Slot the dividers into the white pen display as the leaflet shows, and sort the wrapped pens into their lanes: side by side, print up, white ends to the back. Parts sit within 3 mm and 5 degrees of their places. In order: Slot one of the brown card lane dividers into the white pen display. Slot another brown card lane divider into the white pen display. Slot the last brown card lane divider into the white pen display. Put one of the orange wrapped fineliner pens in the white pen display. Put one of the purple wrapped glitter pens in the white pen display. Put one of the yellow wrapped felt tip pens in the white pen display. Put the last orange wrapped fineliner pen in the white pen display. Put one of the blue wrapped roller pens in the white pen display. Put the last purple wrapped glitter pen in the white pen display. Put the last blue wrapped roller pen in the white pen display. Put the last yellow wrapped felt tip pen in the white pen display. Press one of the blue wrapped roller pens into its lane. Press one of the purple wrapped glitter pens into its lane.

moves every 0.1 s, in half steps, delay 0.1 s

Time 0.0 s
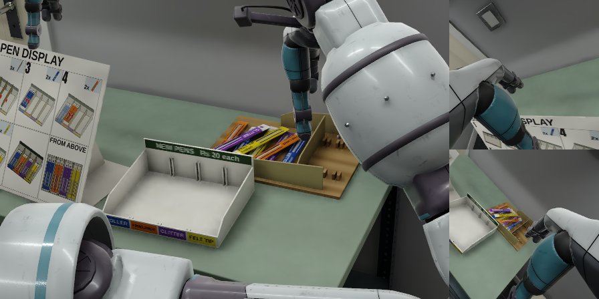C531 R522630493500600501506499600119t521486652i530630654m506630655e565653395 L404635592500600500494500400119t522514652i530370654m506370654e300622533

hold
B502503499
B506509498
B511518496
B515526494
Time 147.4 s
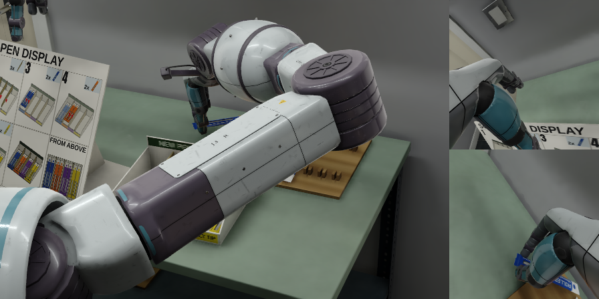C531 R476696613499600502481498598006t521539653i524577654m509554580e534624485 L394635602500600500491500400119t522514652i530370654m506370654e289622546

R499402498e497476492
R497406492498496501500
R490406482499492503500
R482408466502488506500
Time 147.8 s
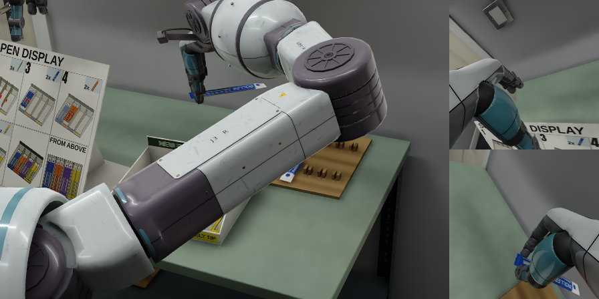C531 R475676611498600502478498598006t521539653i524577654m509555579e534619482 L394635602500600499491499400119t522514652i530370654m506370654e289622546

R474414448503482508500
R468426432502476511500
R463436421502472513500
R458444415500468517500e528524452
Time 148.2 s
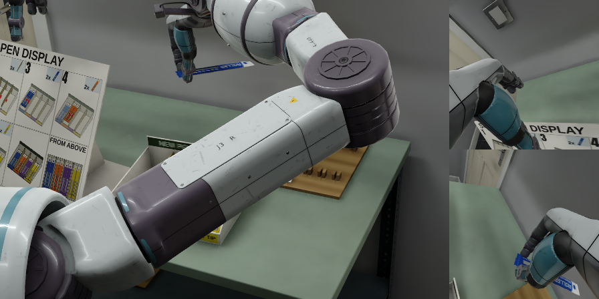C531 R468661598491600504464493593006t521539653i524577654m509555579e538619472 L394635602500600500491500400119t522514652i530370654m506370654e289622546

R457446413500468517500e525528456
R454448412498468518500e522526461
R454446412498468518500
R454450412497468517500
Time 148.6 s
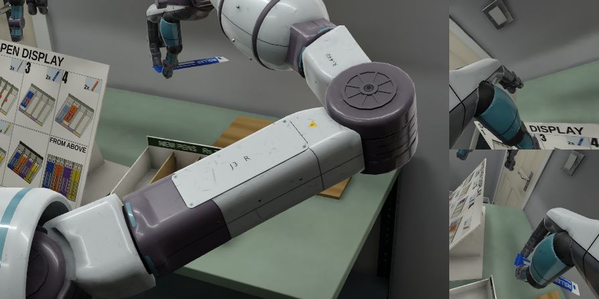C531 R459649580480598501445488583006t521539653i524577654m509555579e543624463 L394635602500600500491499400119t522514652i530370654m506370654e289622546

R453456411495468518500
R453478411494466519500
R452508412492464520500
R456546421491464518500
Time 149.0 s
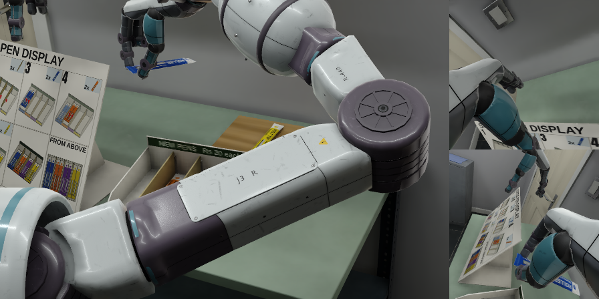C531 R449644561469595493429482568006t521539653i524577654m509555579e546628458 L394635602500600500491500400119t522514652i530370654m506370654e289622546

R461576437491468516500
R469594451492474513500e509544496
R473598460491478511500e509544499
R478584469492482510500
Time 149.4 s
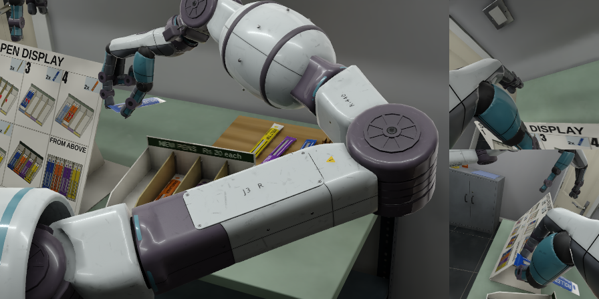C531 R442661549464591482419478554006t521539653i524577654m509555579e548636456 L394635602500600500491500400119t522514652i530370654m506370654e289622546

R484562477495486506500
R491536487498492504500
R495516493
hold
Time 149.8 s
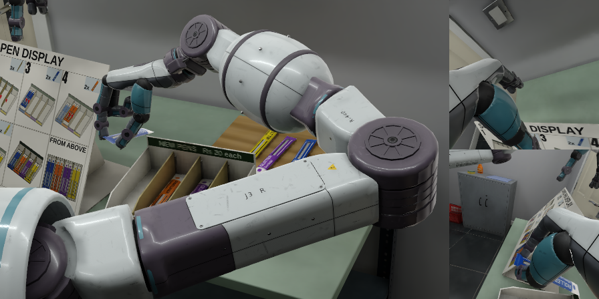C531 R440669546462590478416477549006t521539653i524577654m509555579e548639456 L394635602500600500491500400119t522514652i530370654m506370654e289622546

hold
hold
R502522499501502497500
R502542499
R502558499502502496500
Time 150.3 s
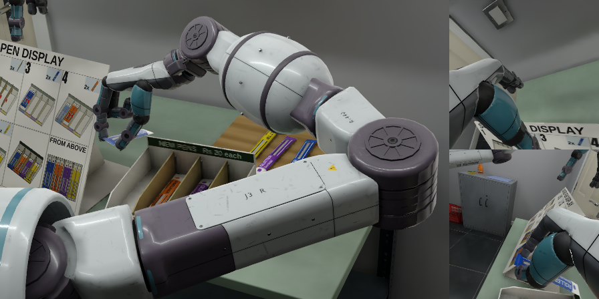C531 R440672546463590478416478550006t521539653i524577654m509555579e549640456 L394635602500600500491500400119t522514652i530370654m506370654e289623546

R502562499
R502564499502502499500
R502562499
R501552502
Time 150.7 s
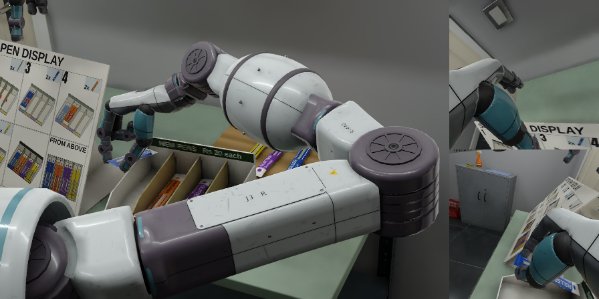C531 R440685546464591479417478551006t521539653i524577654m509555579e549643455 L394635602500600500491500400119t522514652i530370654m506370654e289623546

R500542500
R500528500
R500520500
R500510500
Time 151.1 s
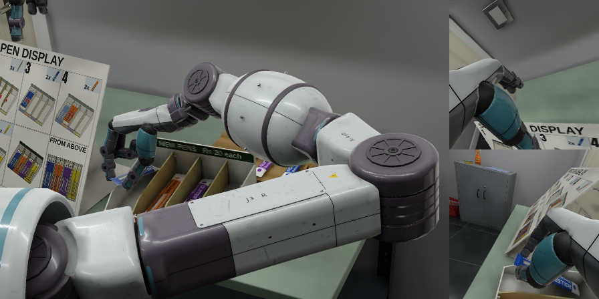C531 R440693546464591480417478551006t521539653i524577654m509555579e549644455 L394635602500600500491500400119t522514652i530370654m506370654e289622546

R500504500
hold
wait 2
R501498502
hold
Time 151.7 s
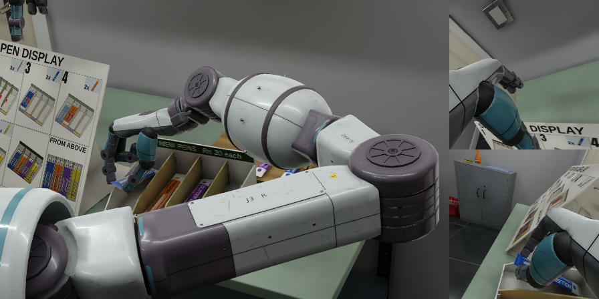C531 R441693546464591480417478551006t521539653i524577654m509555579e549644455 L394635602500600500491500400119t522514652i530370654m506370654e289622546

hold
hold
R498500501502498499500
Rt503513496
hold
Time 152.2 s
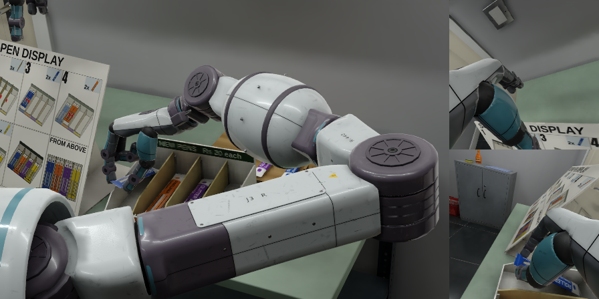C531 R440693546464591480416478550006t522539653i524577654m509555579e549644456 L394635602500600500491500400119t522514652i530370654m506370654e289622546

hold
Rt501510498i501491498
Rt500503499i500497499
Rt499500500i500501500
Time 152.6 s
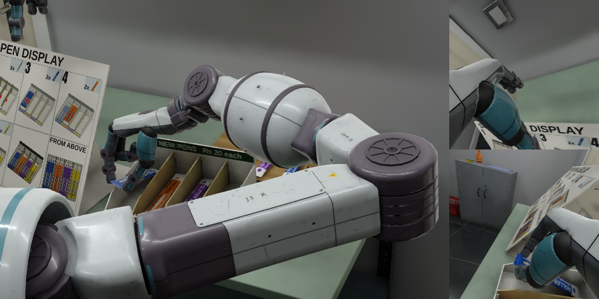C531 R440693546464591480416478550007t523539653i523577655m509555579e549644456 L394635602500600500491500400119t522514652i530370654m506370654e289622546

Rt500499500
hold
Rt500499500i500501500
Rt500497500i500503500
Rt500497500
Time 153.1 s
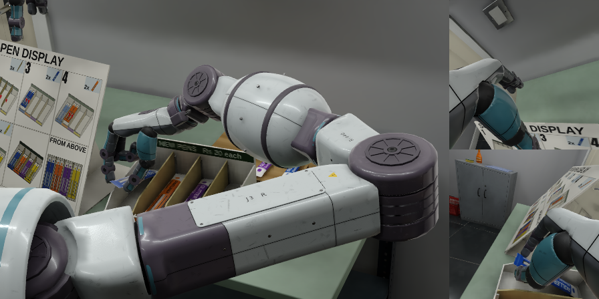C531 R440693546464591480416478550011t522537653i523580655m509555579e549644456 L394635602500600500491500400119t522514652i530370654m506370654e289622546

Rt500497500m500500501
Rm500499507
Rm500498509
Rt499499500i499501500m500498509
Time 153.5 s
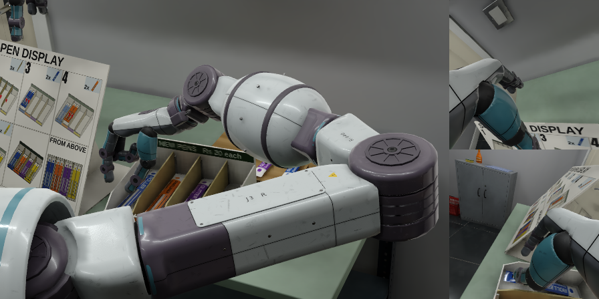C531 R440693546464591480416478550014t522534653i523582655m509554585e549644456 L394635602500600500491500400119t522514652i530370654m506370654e289622546

Rm500500506
Rm500501504
Rm500500503
R500498500m499501503
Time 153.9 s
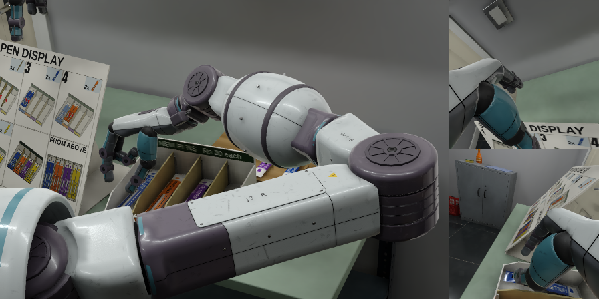C531 R440693546464591480416478550015t521533653i523583655m509554591e549644456 L394635602500600500491500400119t522514652i530370654m506370654e289622546

R503480501
R507460500501500497500m500501501
R529446500506498488500e503492486
R549444498511496478500
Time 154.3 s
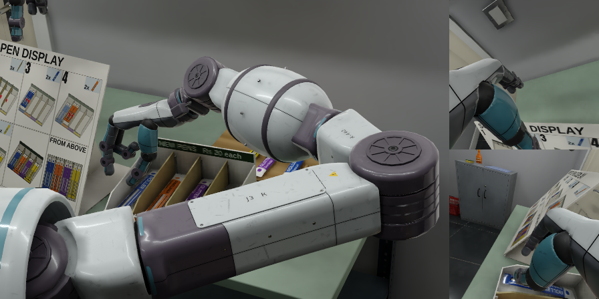C531 R443687546467593482415480549015t521533653i523583655m509554593e549643454 L394635602500600499491499400119t522514652i530370654m506370654e289622546

R571448497517494471500
R580456496519494468500
R578462497518496466500
R567468498516498470500
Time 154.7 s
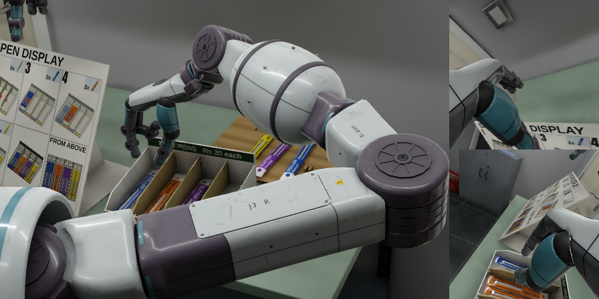C531 R459678546488599493411492545015t521533653i523583655m509554593e551641448 L394635602500600500491500400119t522514652i530370654m506370654e289622546

R549476498512498475500
R533484499508498483500
hold
R506498501
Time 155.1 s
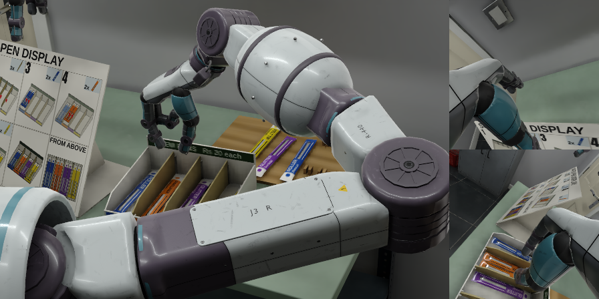C531 R467674546500600499410500544015t521533653i523583655m509554593e551640445 L394635602500600500491500400119t522514652i530370654m506370654e289622546

hold
hold
R516504516503502498500t500502500i500498500
R534506532508502497500t500505500i500495500
R557508551512504496500i501495500
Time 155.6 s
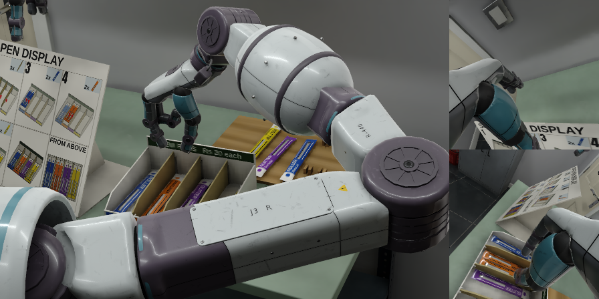C531 R469674548501600501410500544014t521534653i523582655m509554593e551640445 L394635602500600500491500400119t522514652i530370654m506370654e289622546

R570510563514504495500t500504500i501495500
R579512572515504494500t500504500i501495500e500508510
R580512574516504491500t500504500i500495500
R580512574516506491500t500504500i500495500
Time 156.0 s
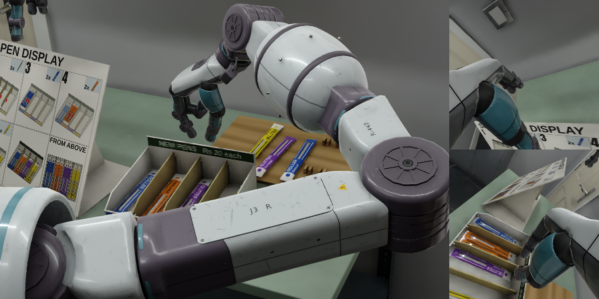C531 R483676562503599510411498546005t521540653i524576655m509554593e551641447 L394635602500600500491500400119t522514652i530370654m506370654e289622546

R579510572517506493500t500504500i500495500
R580512571517506493500t500504500i501495500
R581514573518504490500t500504500i501495500
R580514574518504490500t500504500i501495500
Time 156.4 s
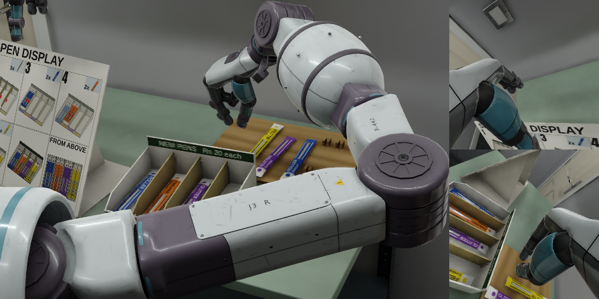C531 R500679577508598520413497550000t522544653i524570655m509554593e550640450 L394635602500600500491500400119t522514652i530370654m506370654e289622546

R577516573516504491500t500504500i501496500
R574528568516506491500t500504500i500497500
R565546560514504493500t500504500e498516521
R548568542511504495500t500503499i500495499
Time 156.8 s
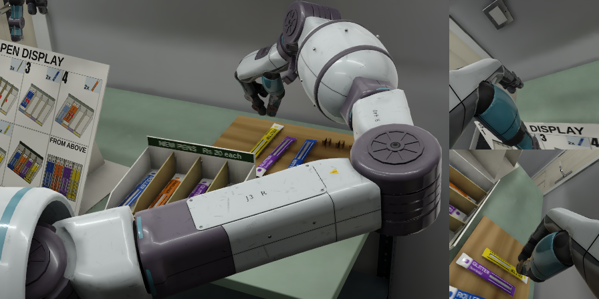C531 R515683592514594530415496552000t522548653i525566656m509554593e549641456 L394635602500600500491500400119t522514652i530370654m506370654e289622546

R530580526507502495500t500508497i501491497m500500497
R513568513t500504499i501496499m500499496
R505548504503500498500i500496499
R500524500i501496499m500500496
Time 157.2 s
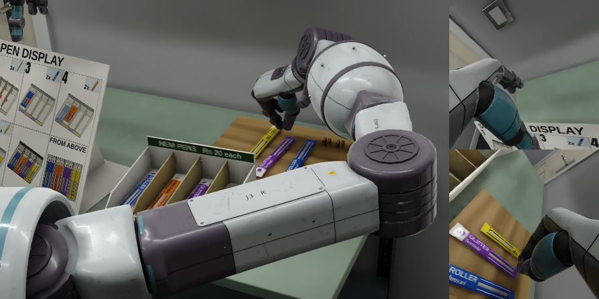C531 R521697598516593533415496553000t521549653i525565655m509554590e549644457 L394635602500600500491500400119t522514652i530370654m506370654e289622546

Ri501496499
R499500498t500503499i500498499m500501499
Rt500502499i500499500m500500502
Rm500500503
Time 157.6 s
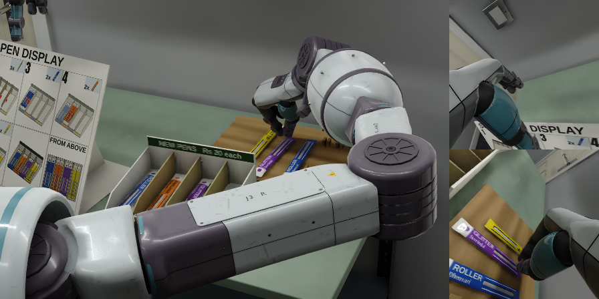C531 R521699597517593534415496553000t521548654i525564655m509555587e549645457 L394635602500600500491500400119t522514652i530370654m506370654e289622546

Ri500501500m500500503
Rt500505499i500499500m500500502
Rt500504499
Ri501500500
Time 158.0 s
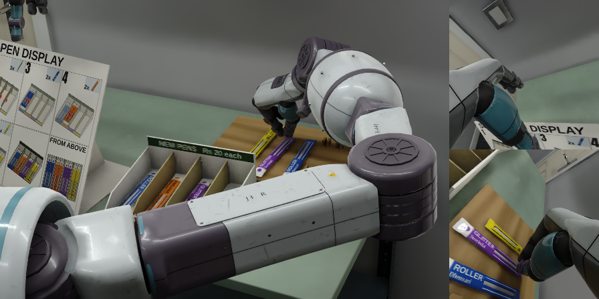C531 R521699597517593534415496553000t521549653i525565655m509554591e549645457 L394635602500600500491500400119t522514652i530370654m506370654e289622546

Rt501505499i501497499m500500499
Rm500500497
R500506500m500500496
R500510500
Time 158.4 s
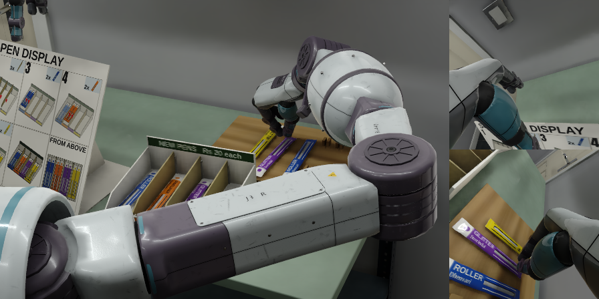C531 R521699597517593534415496553000t521550653i525566655m509554588e549645457 L394635602500600500491500400119t522514652i530370654m506370654e289622546

R500512500m500500498
R500512500
R500512500m500500499
R500512500500502500500
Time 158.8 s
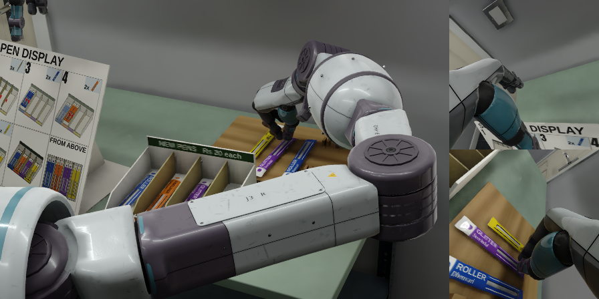C531 R521702597517593534415496553000t521550653i525566655m509554586e549645457 L394635602500600500491500400119t522514652i530370654m506370654e289622546

R500510500t500503498
R500508500
R502506499
R500506500
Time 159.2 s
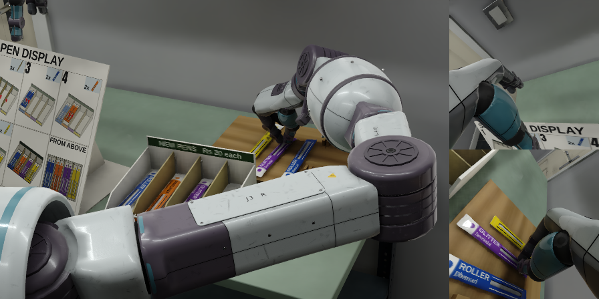C531 R521703597517593534416496553000t521550653i525566655m509554586e549645457 L394635602500600500491500400119t522514652i530370654m506370654e289622546

R500508500i500497499
R500500500t500503499
Ri501498499
hold
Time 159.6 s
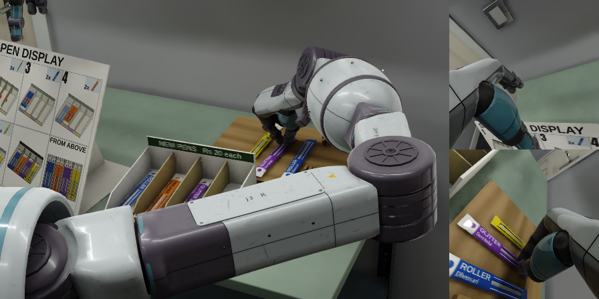C531 R521703597517593534416496553000t521549653i525566655m509554586e549645457 L394635602500600500491500400119t522514652i530370654m506370654e289622546

hold
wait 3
R500502500
R501502502
R507502514
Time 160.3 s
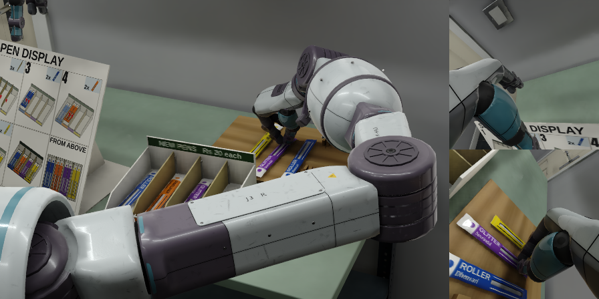C531 R521703597517593534416496553000t521550652i526566655m509554586e549645457 L394635602500600500491500400119t522514652i530370654m506370654e289622546

R515502526
R519504535
R521502537
R522502536
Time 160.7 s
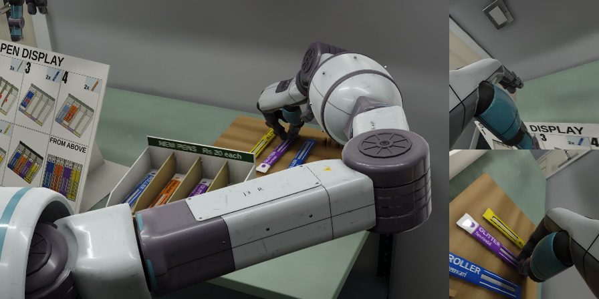C531 R524703603516593534415496553000t521550652i526566655m509554586e547645463 L394635602500600500491500400119t522514652i530370654m506370654e289622546

R522502536500500500500t500502499
R522502536
R522504539
R522504539
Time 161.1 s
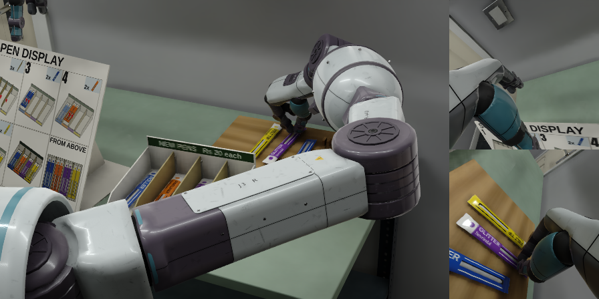C531 R528703611516593534415495553000t521549652i526566655m509554586e545644470 L394635602500600500491500400119t522514652i530370654m506370654e289622546

R519502535
R518502529
R513502523
R509502513
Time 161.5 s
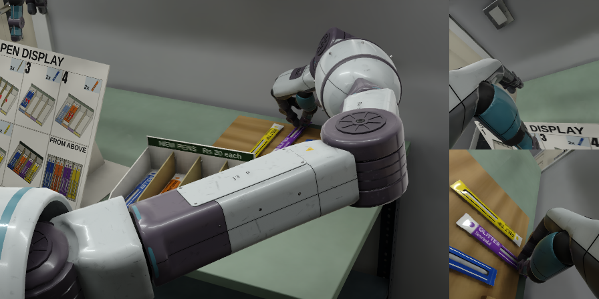C531 R532703617516593533415495553000t521549652i526565655m509554586e542644476 L394635602500600500491500400119t522514652i530370654m506370654e289622546

hold
hold
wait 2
R500500500
R501496502i500499500
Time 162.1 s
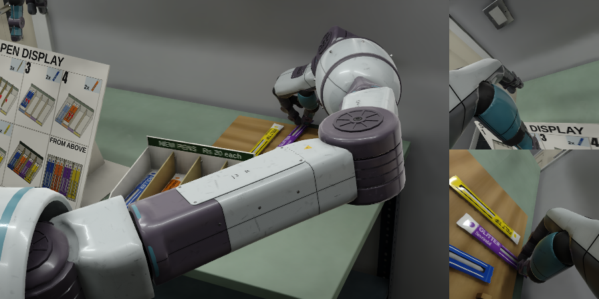C531 R532703617516593534415496553000t521549652i526566655m509554586e542644477 L394635602500600500491500400119t522514652i530370654m506370654e289622546

Rt500497500i499504501m500500501
R502498503t500488500i498513501m500500505
R503500505t500482500i498519501m500500507
R507500510t500485501i498516500
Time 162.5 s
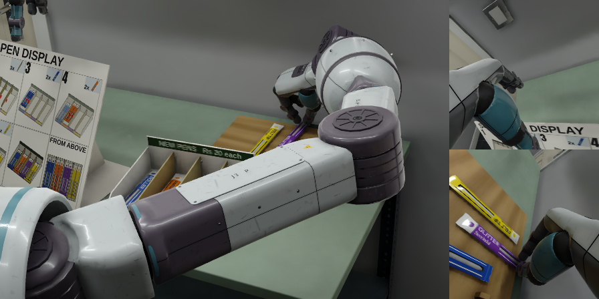C531 R533703618516593534415496553000t521543652i525573656m509554589e542644477 L394635602500600500491500400119t522514652i530370654m506370654e289622546

R509500513i498508499
R510502515t500498501
R509502516i500499499
R511502516
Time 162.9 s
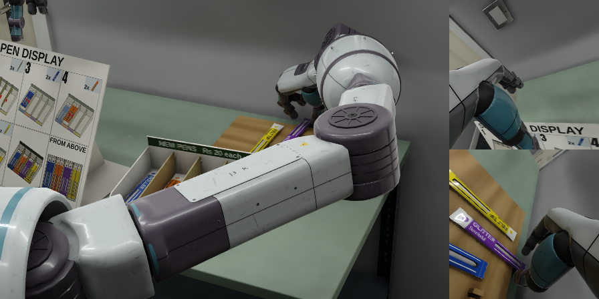C531 R534703621516593534415495553017t521532653i523584655m509554593e540644481 L394635602500600500491500400119t522514652i530370654m506370654e289622546

R507500514501502497500
R507500510
Rt500501500
R503500501500500500500
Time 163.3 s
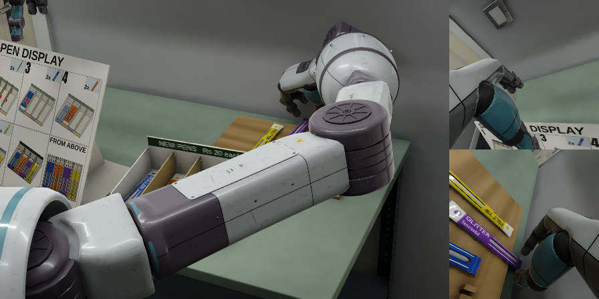C531 R536703623517593533416496554016t521532653i523583655m509554593e539644483 L394635602500600500491500400119t522514652i530370654m506370654e289622546

hold
hold
R498508501
R499514503
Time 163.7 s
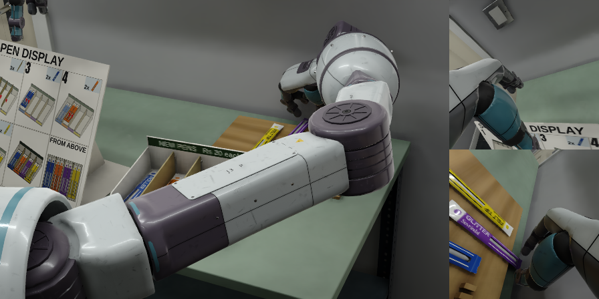C531 R536704623517593533416496554016t521533653i523583655m509554593e539645483 L394635602500600500491500400119t522514652i530370654m506370654e289622546

R499518503
R500514500
R499510498
Ri499501500
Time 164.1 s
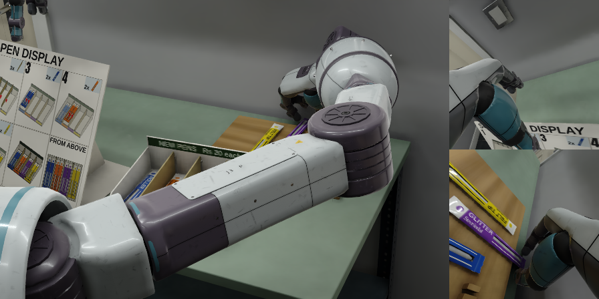C531 R536707623517593533416496554016t521533653i523583655m509554593e539646483 L394635602500600500491500400119t522514652i530370654m506370654e289622546

hold
Rt500502500
Rt500506500i500497501
hold
Rt501505500i501496500
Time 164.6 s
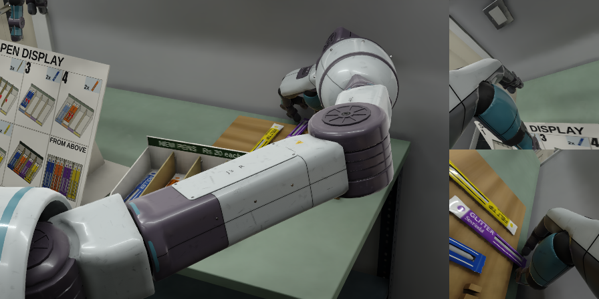C531 R536707623517593533416496554011t521537653i523582656m509554593e539646483 L394635602500600500491500400119t522514652i530370654m506370654e289622546

Rt501505500i501494500
Rt500505500i501493500
Rt500502499i500497499
Rt501507497i501492497m500500498
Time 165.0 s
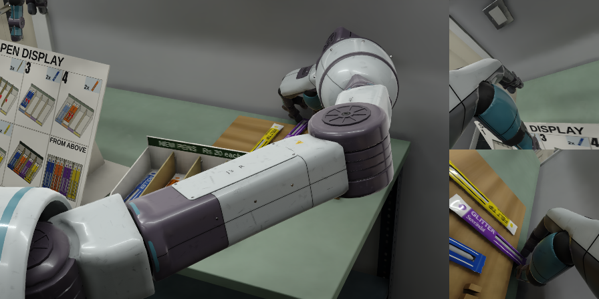C531 R536707623517593533416496554007t521539654i523579656m509554593e539646483 L394635602500600500491500400119t522514652i530370654m506370654e289622546

Rt501513496i502488496m500499496
Rt501514496i502486496
Ri502486496m500500496
Rm500500496
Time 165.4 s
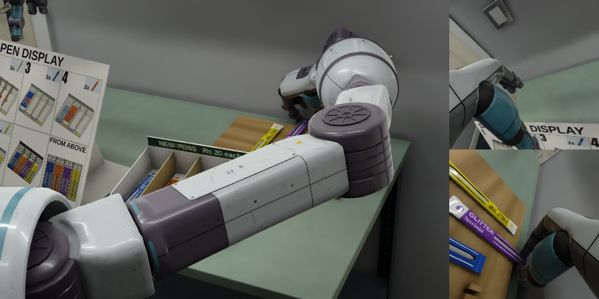C531 R536707623517593533416496554005t521540653i523578655m509554589e539646483 L394635602500600500491500400119t522514652i530370654m506370654e289622546

Rm500500496
Rm500500496
hold
R500496500t502514496m500500496
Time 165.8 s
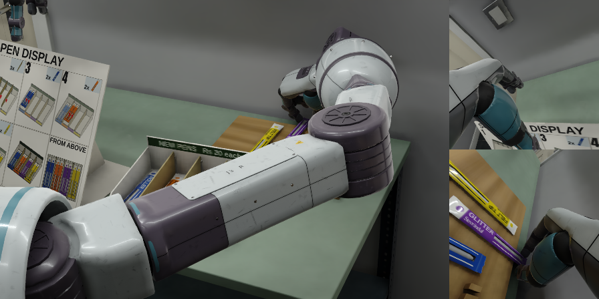C531 R536707623517593533416496554005t521540653i523578655m509554584e539646483 L394635602500600500491500400119t522514652i530370654m506370654e289622546

R499476498
R498450494m500500497
R496424491m500501498
R495410489
